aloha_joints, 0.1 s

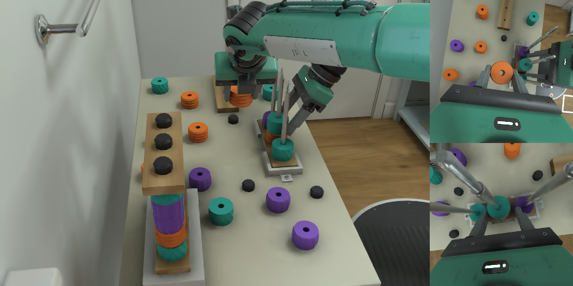R joints 107 6 -118 114 -119 67 111, 521 59 75, 53 7 -85, 12 -99 0, 64. L joints 114 40 -119 97 129 -50 135, 627 118 180, 6 -53 -85, -100 -10 -1, 46. Torso joints 528. Base. Camera 645 881 616, 4 -80 -59, -100 -4 -2
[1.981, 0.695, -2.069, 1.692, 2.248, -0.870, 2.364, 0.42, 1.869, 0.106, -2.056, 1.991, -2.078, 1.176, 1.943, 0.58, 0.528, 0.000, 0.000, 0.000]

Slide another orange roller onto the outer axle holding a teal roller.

[2.034, 0.733, -2.035, 1.750, 2.290, -0.957, 2.313, 0.33, 1.882, 0.143, -2.063, 2.127, -2.118, 1.222, 2.034, 0.58, 0.527, 0.000, 0.000, 0.000]
